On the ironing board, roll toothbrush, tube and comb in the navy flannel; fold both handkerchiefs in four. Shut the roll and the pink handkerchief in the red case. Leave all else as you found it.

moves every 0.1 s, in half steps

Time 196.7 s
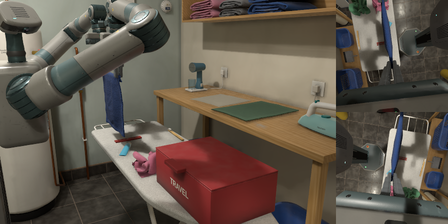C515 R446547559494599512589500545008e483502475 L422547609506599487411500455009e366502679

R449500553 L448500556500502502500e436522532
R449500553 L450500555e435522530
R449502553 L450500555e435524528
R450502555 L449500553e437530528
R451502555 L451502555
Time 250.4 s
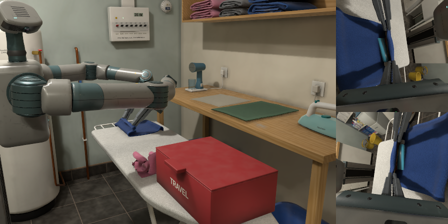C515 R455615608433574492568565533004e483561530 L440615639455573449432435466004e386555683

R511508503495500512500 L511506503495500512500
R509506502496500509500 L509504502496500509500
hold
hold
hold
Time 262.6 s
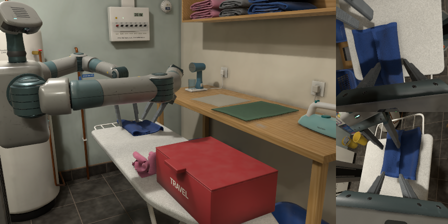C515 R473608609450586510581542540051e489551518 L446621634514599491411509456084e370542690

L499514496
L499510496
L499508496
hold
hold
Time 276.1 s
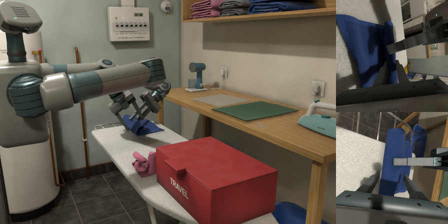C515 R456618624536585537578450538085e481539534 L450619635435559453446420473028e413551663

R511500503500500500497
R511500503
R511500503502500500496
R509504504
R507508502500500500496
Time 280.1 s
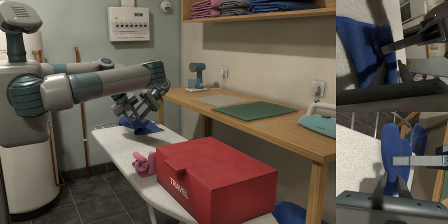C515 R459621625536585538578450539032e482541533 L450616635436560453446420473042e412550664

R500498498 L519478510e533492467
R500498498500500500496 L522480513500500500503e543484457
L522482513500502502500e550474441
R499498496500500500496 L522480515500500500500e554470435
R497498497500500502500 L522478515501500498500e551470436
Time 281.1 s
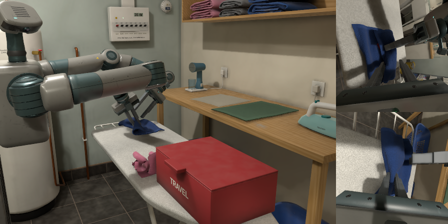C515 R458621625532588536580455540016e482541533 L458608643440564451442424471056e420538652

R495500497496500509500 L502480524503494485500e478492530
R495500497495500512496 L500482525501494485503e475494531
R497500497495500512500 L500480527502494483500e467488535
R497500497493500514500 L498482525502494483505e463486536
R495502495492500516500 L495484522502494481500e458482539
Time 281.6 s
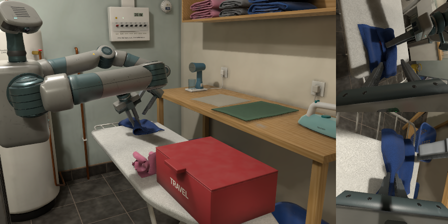C515 R458621625526591533583461541015e483542532 L458605648449570450436430469064e413533660

R492504494491500521500 L492486516504494481504e455478542
R490506494489500521500 L488488511504496481500e452476540
R490506492491500521500 L487490507505496485500e456486537
R490506494492500516500 L488492503503498487500e464492529
R492504494493500512500 L492494500502498491500e473504523
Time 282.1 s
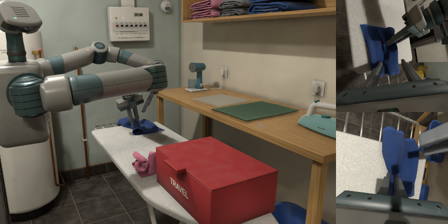C515 R456622625513596527587476543015e483544531 L456604651459577450428440465068e403528668

L493496498501498494500e485504514
R497502497497500505500
R497502497
hold
hold
hold
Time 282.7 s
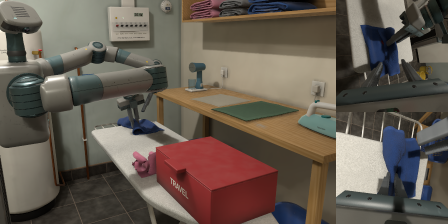C515 R456622624510596525588479543015e483544531 L456603651461578450427441464068e400528671

R500498498500500500500
hold
hold
hold
hold
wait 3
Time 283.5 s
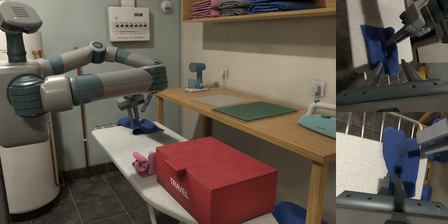C515 R456622624510596525588480543015e483544531 L456603651461578450427441464068e400528671

R499498496500500500510
R499498496500500500507
R500498498500500500535
R498492499
R497484497499500502527
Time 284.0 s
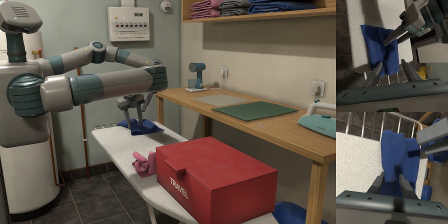C515 R456622624510596525588480543061e483544531 L456603651461578450427441465068e400528671

R497474497499500504500
R497468495498500507500
R497464495498498509500
R497462495498498511505
R497462495497498511500
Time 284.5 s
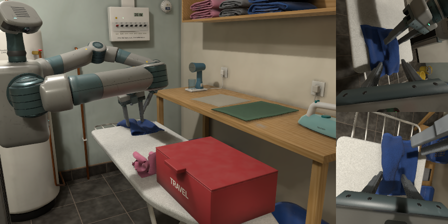C515 R456616624506597524588484544068e484542530 L456603651461578450427441465068e400527671

R498464492497500513500
R500464490497500513500
R501466485497500513503
R505472478499500513500
R508478473498500511500
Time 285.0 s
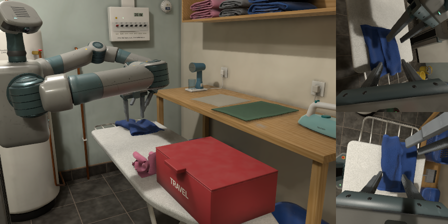C515 R456610623498598522589492544071e485541527 L456603651461578450427441465068e400527671

R511484469
R512486466499500506500
R512488466
R512490466501500504503
R512492466501500504500
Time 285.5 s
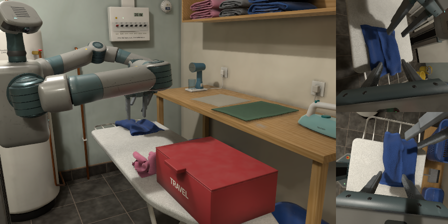C515 R458607616493597521590497544074e488541520 L456603651461578450427441465068e400528671

R512494466
R514496466499500504500
R514496464
R514496464
R514496464500500502500
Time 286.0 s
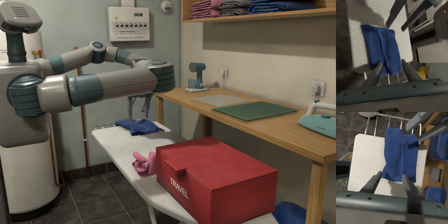C515 R461606610491597521590499544074e490541514 L456603651461578450427441465068e400528671

R511498471500500502500
hold
hold
hold
hold
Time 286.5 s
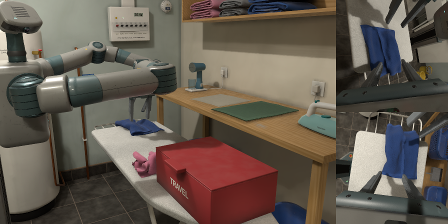C515 R463607607490597522590500544074e491542510 L456603651461578450427441464068e400528671

R502498493 L500498498501504498500
R506496490500500500496 L501498498501506494503e504512501
R512496483 L504500499502512489500
R517496477500500500496 L506502499502516483500
R524496472 L510504500505520478500
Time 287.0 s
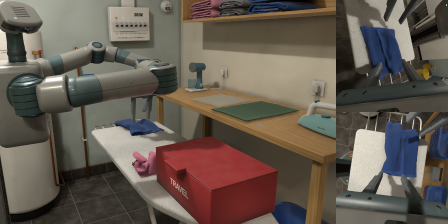C515 R465606604490597521590500544066e492542508 L457604651463580453422446469071e400528671

R529496468500500502496 L512504497506524474500
R533496465 L514504497506528472500
R533496465500500502496 L513504495505530468504
R531496468 L513504495505530468500
R530498470500500500496 L513506495505532468504
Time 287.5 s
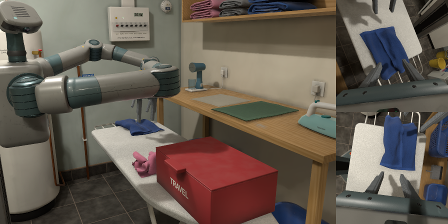C515 R471606598489597522590501544054e493543501 L460605651472588462408464484077e396525673

R529498475 L511504493506534472500
R527498477500498500496 L508504492507538476500
R528498479 L508504490507540480500
R528498481500500500496e502498483 L507504488508542482500e510490489
R527498483 L507502486506542482500
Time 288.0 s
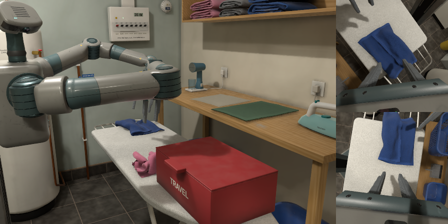C515 R477606594488597521589501545046e494543495 L462607649478594473403479508077e394523674

R525498484500500498496 L506502484506542482504
R523498484 L506502484506542482500
R523498486500500500496 L508502484508542482500
R523498486 L508504484508540482500
R524498488500500500496 L508504484508540482500
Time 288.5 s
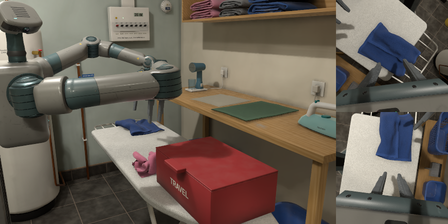C515 R482606592488597521589501545034e494543492 L463608646483597483407490535081e393520673

R522498489 L508504484506542484500
R520498491 L510504483506542482504e505494495
R519498491 L510504483506542482500e503492495
R519498491500500500496 L510504483506542482500e501496498
R517498494 L508504484508542484500
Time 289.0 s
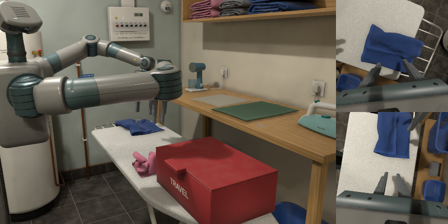C515 R486606590489597521589501545030e495543491 L466609643491599491420498560083e393519673

R517498494 L510506483506542484500
R516498496 L510510481507542488500
R514498497 L510514481506542490500
R514498499 L510516481506544492500
R512498499502500500497 L508520484506544492500
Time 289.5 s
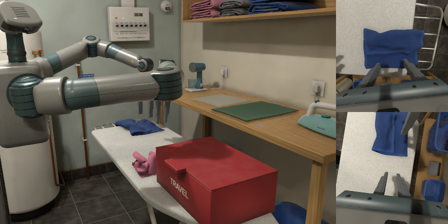C515 R490606590488597521589501545030e495543490 L468612640497600497441501581085e394519673

R508498500502500500497 L505526486506538492500
R504498499 L502532491505530495500
L501538496503520495500
L500542498e514524499
L500542498e514520497
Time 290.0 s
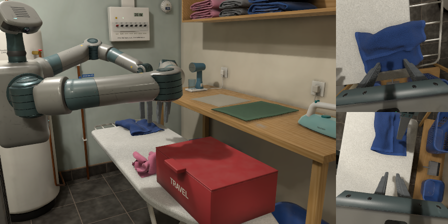C515 R491606590489597522589500545027e495544490 L469619639500600500455500590085e395523673

L498536499
L500528498
L498520499
L498512499
hold
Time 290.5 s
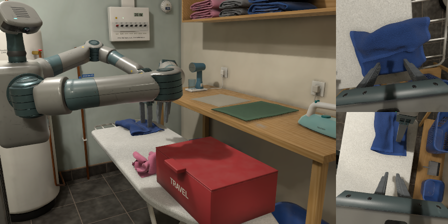C515 R491606590489597522589500545027e495544490 L469624639500600500456500590085e396525673

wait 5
R498498500 L498498500
hold
hold
hold
L495500497
R498498499 L491500496
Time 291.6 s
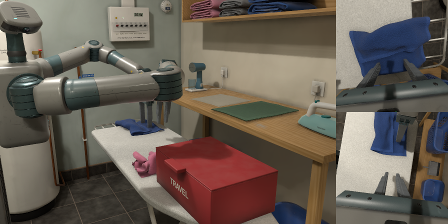C515 R491606590489597522589500545027e495544490 L469624639500600500456500590085e396526673

L488502495500500502500
L486500493
L484500492
L481498490
L481498490
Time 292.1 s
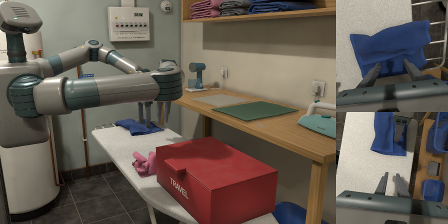C515 R491606590489597522589500545027e495544490 L466625638500600500456500590085e395525674

L481498490
L481498490
L481498490
L481498490
L481498490
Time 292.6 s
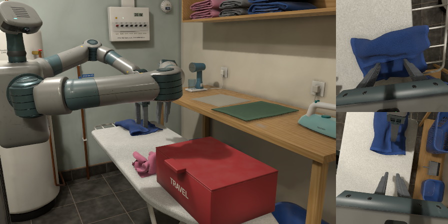C515 R491606590489597522589500545027e495544490 L463625636500600500456500590085e394525675

L481498490
L481498490
L481498490
L481498490
L484498492
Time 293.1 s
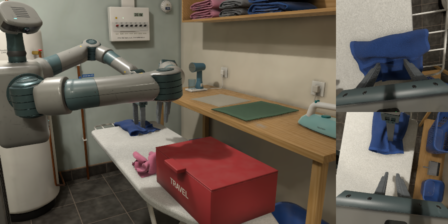C515 R491606590489597522589500545027e495544490 L460625635500600500456500590085e392524675

L488498493
L490498494
hold
hold
hold
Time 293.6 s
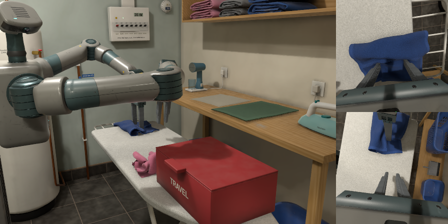C515 R491606590489597522589500545027e495544490 L458625634500600500456500590085e392524676

hold
hold
hold
hold
hold
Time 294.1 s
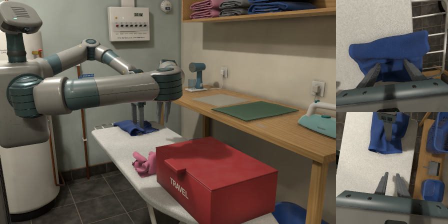C515 R491606590489597522589500545027e495544490 L458625634500600500456500590085e392524676

hold
L500494498
L500488498
L502480500
L504472501501498498497
L505464503500492498500e499480494
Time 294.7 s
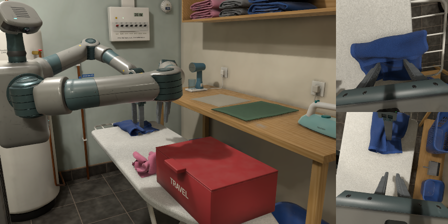C515 R491606590489597522589500545027e495544490 L458622634500600500455500590082e391523676

L503458503500486498500
L503452503498482499500
L501452506498478500496
L500458508496472501500
L500466510496466501496
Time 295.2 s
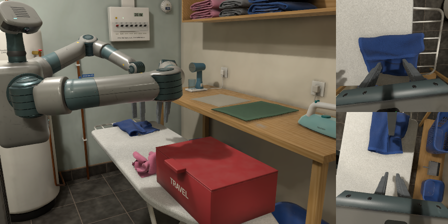C515 R491606590489597522589500545027e495544490 L459614635500600499445501583078e389518675

L498476511494460501500
L500484510494458501496
L500488510492456502500
L500488510492456502496
L498488511492456502500e491498504
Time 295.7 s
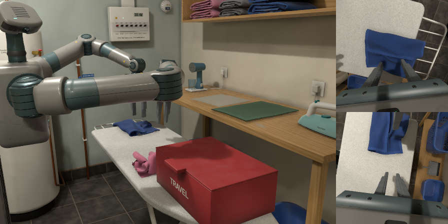C515 R491606590489597522589500545027e495544490 L460611637500600495424504564066e386517677

L499490513492458502496e491498504
L499490513492458502500e491498504
L499490513490458502496
L499492513490456502500
L497492515492456502496
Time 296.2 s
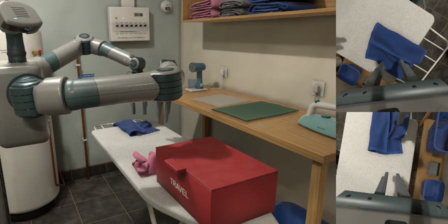C515 R491606590489597522589500545027e495544490 L460609640501599489408505539058e383517678

L497494515492456502500
L498492517493458504496
L498494517493458504500
L498494517492458502496e489500507
L498494519492456502500
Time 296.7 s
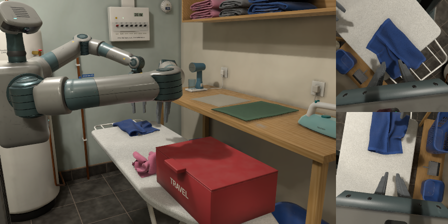C515 R491606590489597522589500545027e495544490 L460608643503599484401505513046e380517680

L498494519492456502496
L499494521490456502500
L499494521490458502496
L497496523492458502500
L497496521492458502496
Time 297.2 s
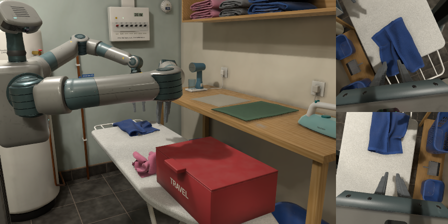C515 R491606590489597522589500545027e495544490 L460607648506598480401503483038e375517682

L497496521492460502500
L498496519494464501496
L497496515494472501500
L497498511496480501500
L498498507498488500500
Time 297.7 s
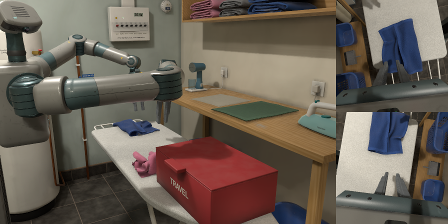C515 R491606590489597522589500545027e495544490 L459607652511597477409500458030e372518684

hold
hold
hold
R497498503 L500498498
R494498510 L501498498
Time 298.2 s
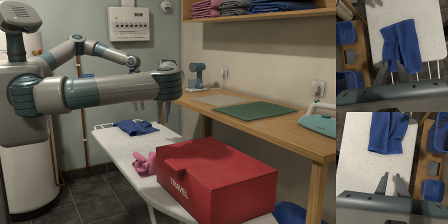C515 R490606590489597522589500545027e495544490 L459607653511597477410500456030e371518684

R490500519 L504498499
R488500528 L506500499
R484502537498502499500 L508502498
R482502543 L510502498
R481504548 L510504500
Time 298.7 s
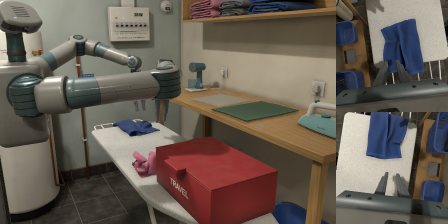C515 R488606597489597521590501544027e494543497 L461608653511597477410500456030e372518684

R481506550 L510506500
R481510548 L510508500
R481512548 L510510500
R480514546500500498500 L510514500
R480516546 L510516498500498500500
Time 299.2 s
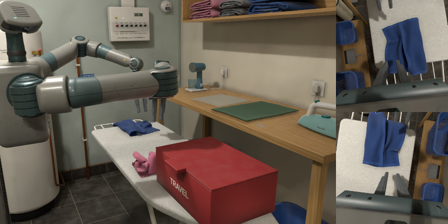C515 R485609607489597520590500544027e492544507 L463610653511597477410500456030e375520684

R480518546 L510518498
R482522545 L510520498
R483526541 L510524498
R483530539500500498500 L509528496
R486534534 L507532494
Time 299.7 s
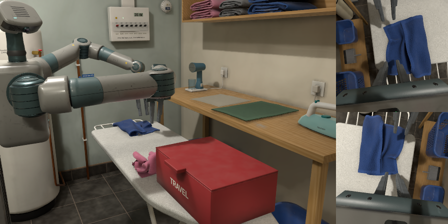C515 R481614616490598520590500544027e490547516 L465615653511597477411499455030e378522683

R487538530 L507534494
R491540521 L505534495
R491538514 L503532495
R494530510 L501524496
R496522507 L501518496
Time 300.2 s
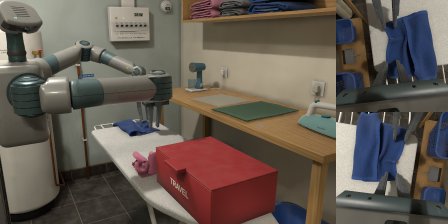C515 R480621620490598519590500544027e488551522 L466621653511597477411500455030e380526683

R497514503
hold
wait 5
R499496496
hold
hold
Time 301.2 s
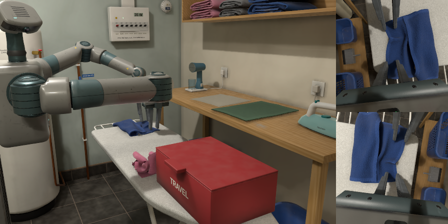C515 R480623621491598520590500544027e488552522 L467623653511597477411500455030e380527683

R499498496 L497500497
R497500497
R497502497500500502500 L495502497
R495504495 L495504497
L495504495
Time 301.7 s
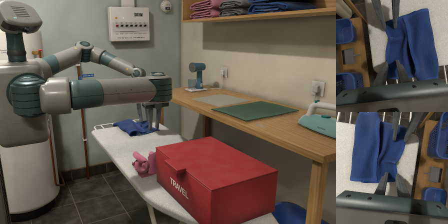C515 R479623620490598520590500544027e488553522 L466624653511597477411500455030e380527683

R495502495
R497500497
L497498497500502500497
L498498499500502500509
hold
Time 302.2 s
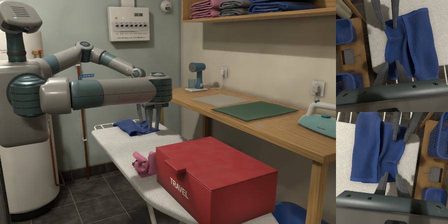C515 R479624620490597520590500544027e488553522 L466624652511597477410500456029e380527683

hold
hold
L499498496
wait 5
L499498496
hold
hold
L499498496
R498502499 L499500496
R498504499 L499504496
R498506499 L499506496
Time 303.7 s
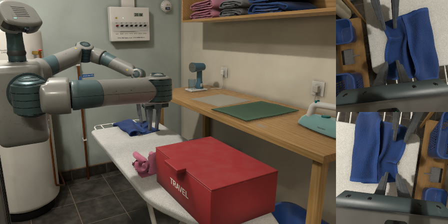C515 R479624620490598520590500544027e488553522 L466624652511597477410500456029e380528683

R498506499 L501506494
L501506494
hold
hold
R498504499502500500494 L499506496500500500493
hold
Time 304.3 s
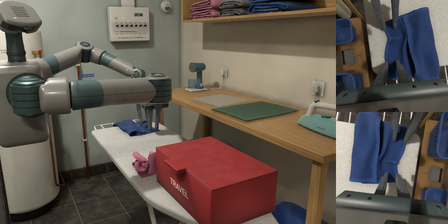C515 R479625621490598520590500544021e488554522 L466625652511597477410500456028e381528683

R500504498 L499504496
R500504500500500502500 L499504496
R500504500500500502494 L499504496500500500494
hold
R500504498500500500494 L500504498500500500493
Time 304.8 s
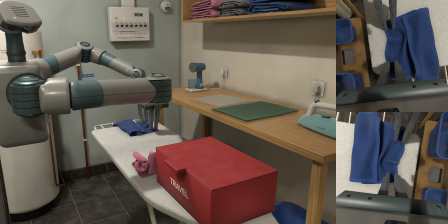C515 R479625621490597520590500544016e488554522 L466625652511597477410500456017e381528683

L501504498
R500504498500500500497 L501506498500500500497
hold
L501504498
R500504498500500500495
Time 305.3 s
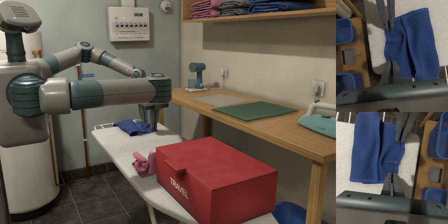C515 R479625621490597520590500544006e488554522 L466625652511597477410500456007e381528683

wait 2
R500504500 L501506498
hold
L501504498
hold
R500506498
hold
R500504498 L501506498
hold
